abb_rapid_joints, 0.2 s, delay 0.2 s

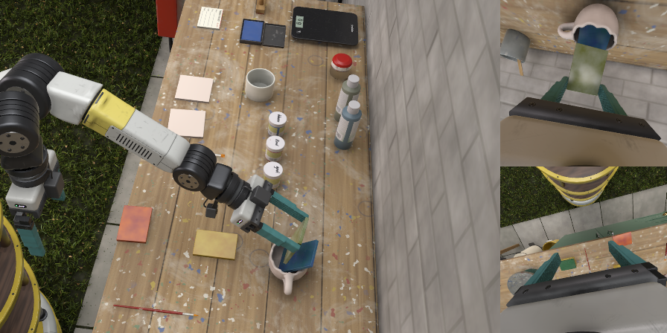R joints -17 8 0 94 -9 80 19, 506 -84 295, 0 0 -100, 0 100 0, 110. L joints -6 54 1 63 -12 1 1, 976 48 159, 87 -17 -45, 19 98 0, 69. Camera 862 -637 1211, 0 63 -78, 99 10 7
T_ROB_R: MoveAbsJ [-16.6,7.8,0.3,94.4,-9.0,80.4,18.6], vmax, fine, tool0;
T_ROB_R: g_MoveTo 110.0;
T_ROB_L: MoveAbsJ [-6.0,54.2,0.8,62.8,-11.7,1.4,1.2], vmax, fine, tool0;
T_ROB_L: g_MoveTo 69.4;

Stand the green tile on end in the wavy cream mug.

T_ROB_L: MoveAbsJ [-6.1,54.9,0.0,64.9,-11.5,-1.6,1.3], vmax, fine, tool0;
T_ROB_L: g_MoveTo 60.2;
